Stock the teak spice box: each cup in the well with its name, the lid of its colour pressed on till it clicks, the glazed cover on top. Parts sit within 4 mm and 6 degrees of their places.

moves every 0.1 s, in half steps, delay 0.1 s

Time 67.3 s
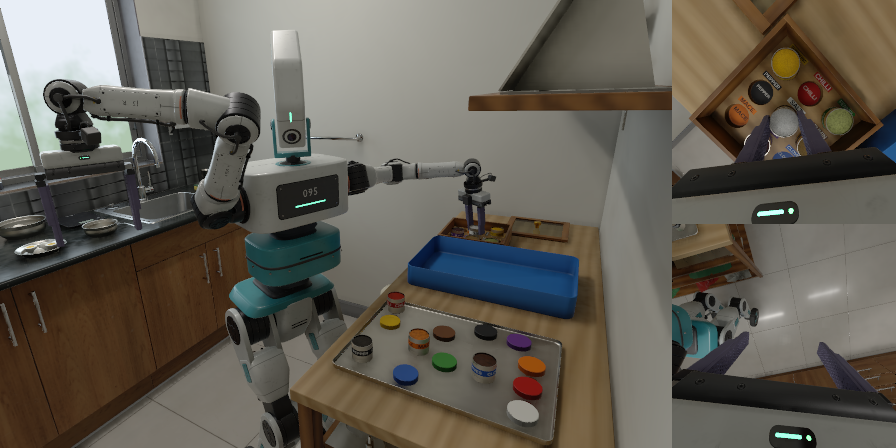C519 R381569439500600500421500439128e453515456 L639646627516598508543500409049e555582637

L500520500500500500507
hold
L501502498
hold
hold
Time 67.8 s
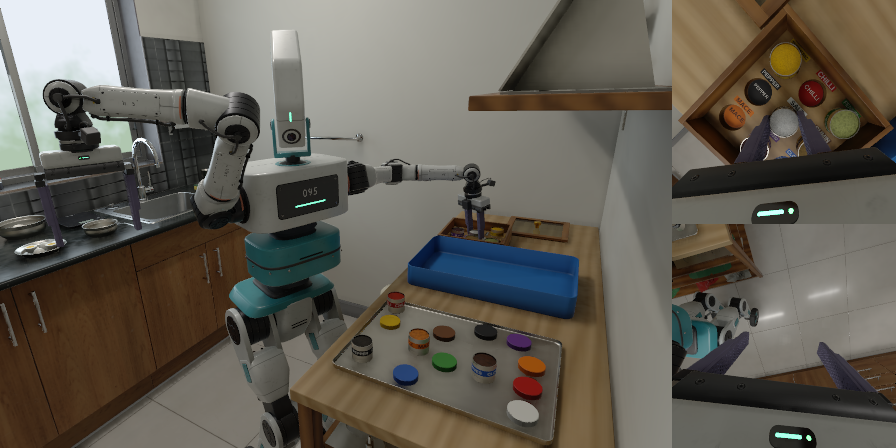C519 R381569439500600500421500439128e453515456 L639648627516598508543500410049e555582637

hold
hold
hold
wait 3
L500466500
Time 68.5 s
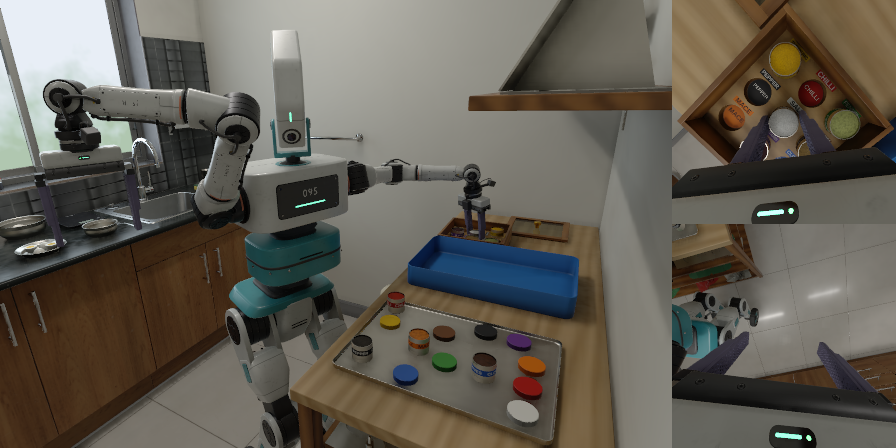C519 R381569439500600500421500439128e453515456 L639648627516598508543500409056e555582637

L497432496e500496500
L489420481500502500500e500496500
L480424463500504500506e500498500
L467454437
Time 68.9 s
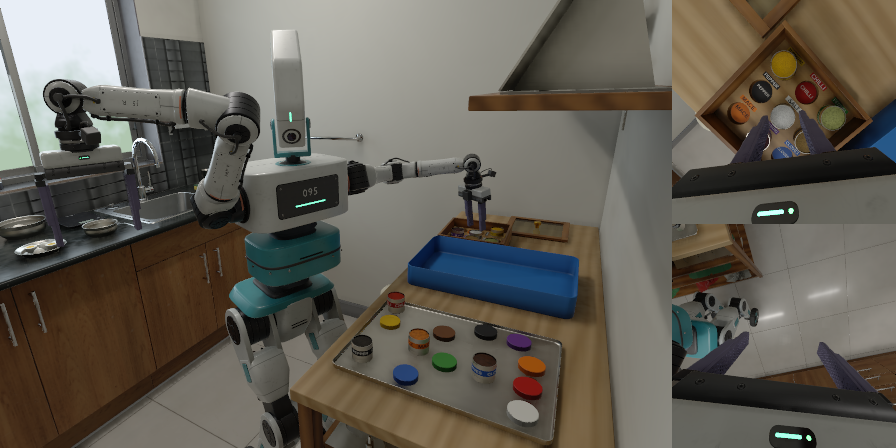C519 R381569439500600500421500439128e453515456 L638634624517598507541500409056e555581637

L455486415499504502500
L449502405499504502500e494502504
L447504405499504502500e497506501
L448504403499504502500e506502496
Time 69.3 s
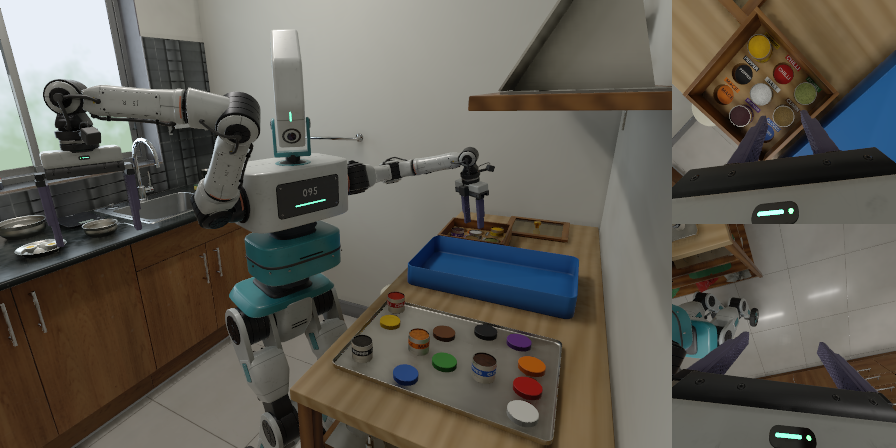C519 R381569439500600500421500439128e453515456 L629630608517598507539500408062e553581638

L450504402499504502500e515498492
L448506403499504502500e522496486
L448504403499504502500e529492483
L449504404499504502500e536488477
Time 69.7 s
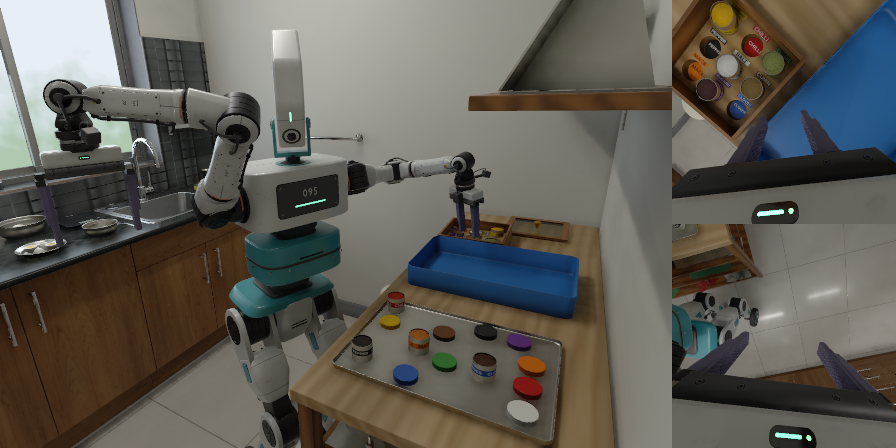C519 R381569439500600500421500439128e453515456 L618631587517598507536500407062e556581636

L449504404497506501500e542484469
L449504404e544484466
L448504403499504502500e553482455
L450502402499504502500
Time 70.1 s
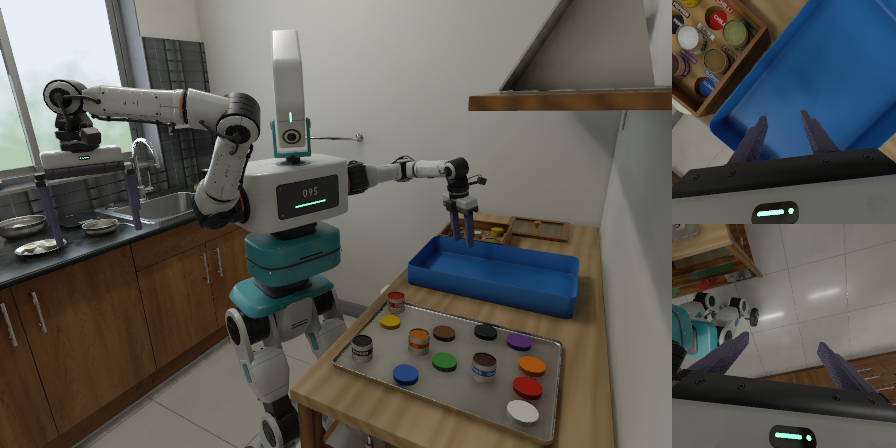C519 R381569439500600500421500439128e453515456 L607632565517598506534500406062e565578629

L449504405499504502500
L449504405497504501500
L449502404497504501500
L449502404499506502500
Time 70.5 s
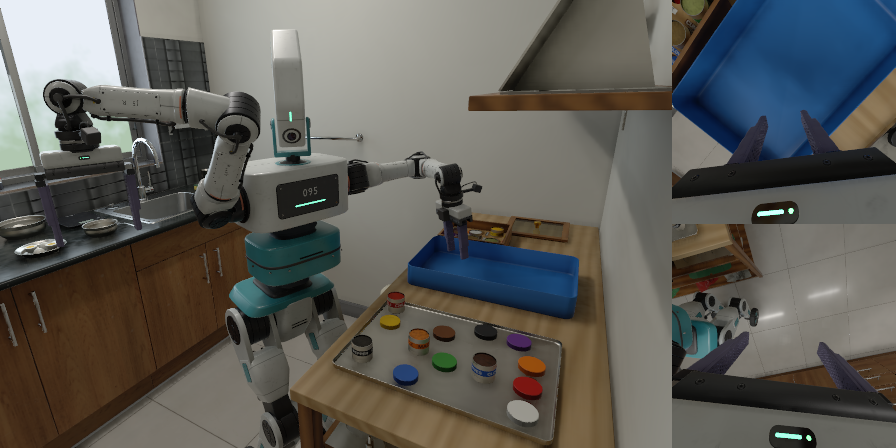C519 R381569439500600500421500439128e453515456 L594632541518598506530500405062e582570610

L449502404
L449504404499504502500
L449504404497504501500e527474391
L449504405497504501500e517472393
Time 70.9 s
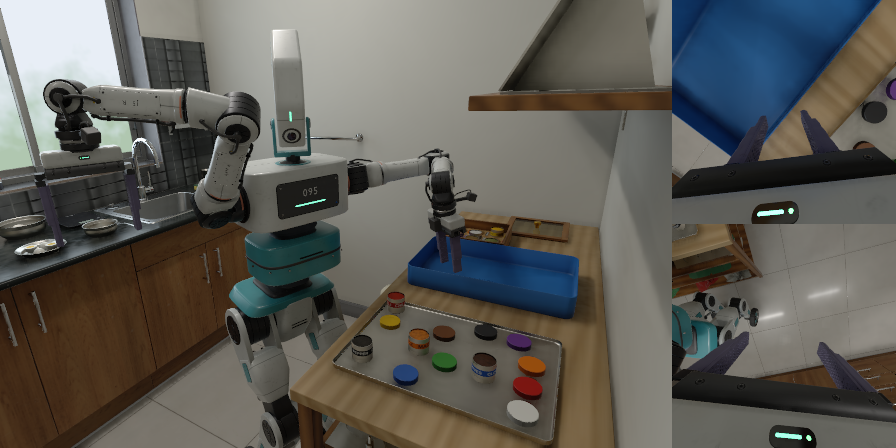C519 R381569439500600500421500439128e453515456 L583633520517598505527501404062e591565586

L450504406497504501500
L451504405500506500500
L449506404500506500500
L449506404497504501500
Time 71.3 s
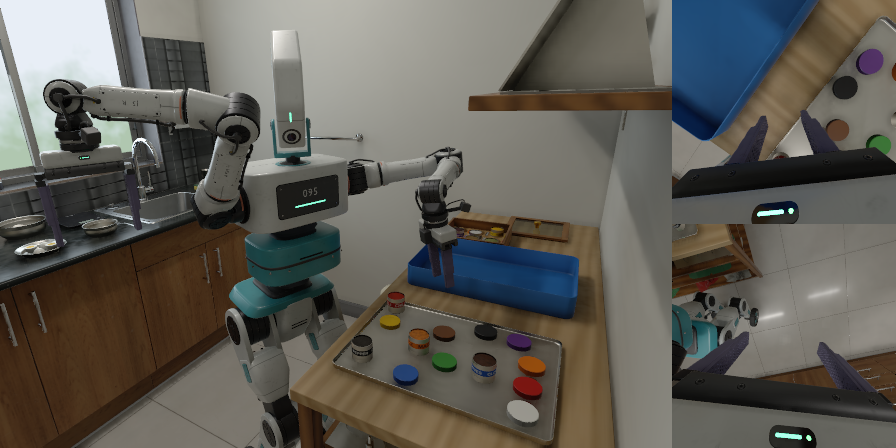C519 R381569439500600500421500439128e453515456 L571634499518598505524501403062e591561560

L449506405497504501500
L449506405497504501500
L449506405498504499500
L451506405498506499500
